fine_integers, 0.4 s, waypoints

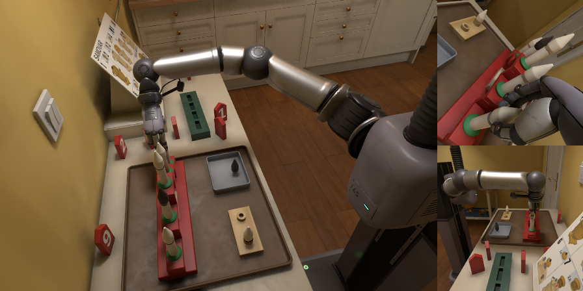R 544 -304 142, 0 0 -100, 10 100 0, 18, tips 12 21 105, 21 52 106, 5 52 106, -8 33 55. Base. Camera 471 297 666, -10 -72 -68, -98 20 -6
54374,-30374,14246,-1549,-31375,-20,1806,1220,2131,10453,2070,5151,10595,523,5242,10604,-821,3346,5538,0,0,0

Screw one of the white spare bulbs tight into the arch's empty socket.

54210,-30659,13920,-11587,-29142,76,97,1407,3682,10023,1880,4562,10351,524,4657,10268,-821,3346,5238,-10,13,-1
